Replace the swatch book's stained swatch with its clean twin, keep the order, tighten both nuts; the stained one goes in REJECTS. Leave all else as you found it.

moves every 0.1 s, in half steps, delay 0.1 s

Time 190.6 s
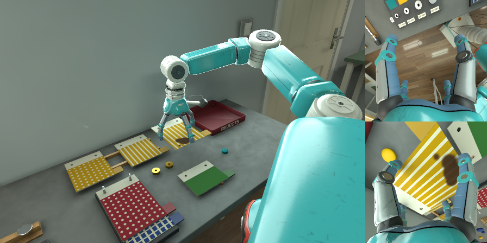C529 R494602425500600499421500439116t500436624i579500621m500564624r420500619e564541443 L426546276500600501547500588126t500573623i573500623m500427623r427500623e458526220

R554498587
R552496587
R552496585e552502505
R554498587e550498501
R554498587
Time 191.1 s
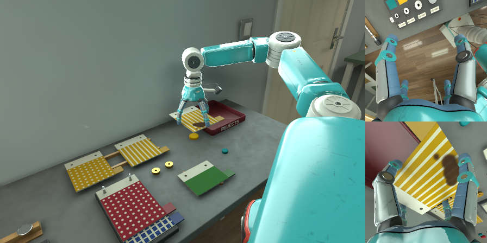C529 R508602449500600499421500439116t500436624i579500621m500564624r420500619e580543446 L426546276500600501547500588126t500573623i573500623m500427623r427500623e458526220

R552498587
R552498585
R552500583
R550502581
R537510561
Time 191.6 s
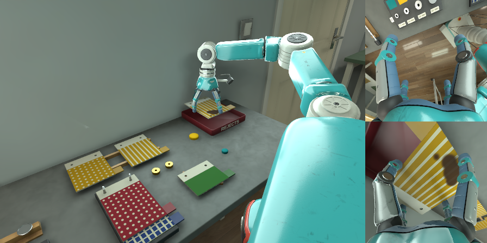C529 R524603475500600499421500439116t500436624i579500621m500564624r420500619e591545447 L426546276500600501547500588126t500573623i573500623m500427623r427500623e458526220

R519524530
R506524508
hold
hold
hold
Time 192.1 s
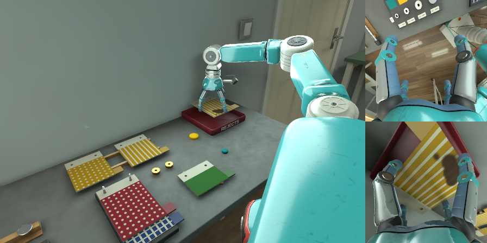C529 R528608482500600499421500439116t500436624i579500621m500564624r420500619e591547447 L426546276500600501547500588126t500573623i573500623m500427623r427500623e458526220

hold
R502516498
R502538496502498500500
R502550496e496506502
R500550498
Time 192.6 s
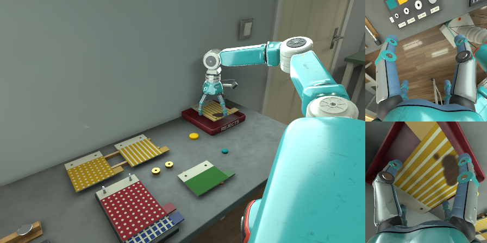C529 R528613481500600500421500439116t500436624i579500621m500564624r420500619e591548447 L427546276500600501547500588126t500573623i573500623m500427623r427500623e458526220

R500540500
R502528500
R502512500
hold
hold
